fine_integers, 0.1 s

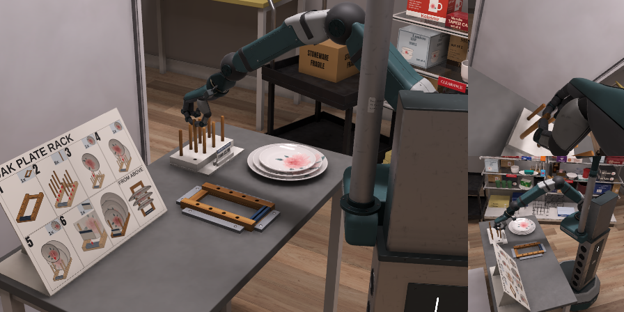R 382 616 144, -4 10 -99, 58 81 5, 0, tips 18 34 107, 19 54 108, 6 43 70. Base. Camera -1357 308 939, 89 10 -45, 11 -99 0
38169,61559,14445,-9314,-29269,-1218,0,1797,3381,10668,1875,5395,10830,631,4345,6969,0,0,0

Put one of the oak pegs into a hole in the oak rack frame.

32288,60587,14810,-8244,-29557,-1155,0,1844,3902,10447,1986,4823,10491,629,4342,6726,-3,0,0
